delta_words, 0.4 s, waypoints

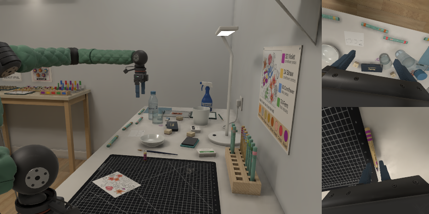R -231 420 420, 0 100 0, -16 0 -99, 23. L -119 253 1462, 0 100 0, 19 0 98, 110. Base. Camera 457, 0 22 97, 100 0 0

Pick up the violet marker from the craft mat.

R down 19 L right 0 tipaway 0 B500500500
